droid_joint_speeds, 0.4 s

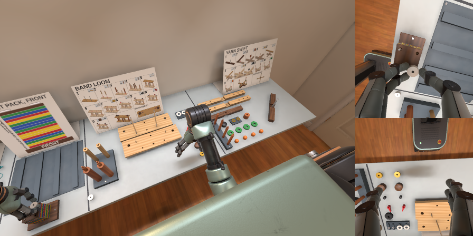R joints -1 -6 116 -6 -115 -93, 393 -216 135, 0 0 -100, 0 100 0, 126, tips 0 -75 146, 12 74 147, -12 74 147. L joints 1 41 93 41 -93 -167, 422 458 100, 0 0 -100, 98 20 0, 18, tips 0 19 145, 12 -17 146, -12 -16 146. Torso joints 887. Base. Camera 121 -27 787, 56 -23 -80, -38 -92 0

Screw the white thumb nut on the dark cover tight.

[0.00, 0.00, 0.00, 0.00, 0.00, 0.00, 0.00, 0.000, 0.000, 0.000, 0.000, 0.000, 0.000, 0.000, 0.000, 0.000, 0.00, 0.00, 0.00, 0.00, 0.00, 0.52, 0.81, 0.000, 0.003, 0.000, 0.000, 0.000, 0.000, 0.000, -0.003, 0.000, 0.000, 0.000, 0.000, 0.000]
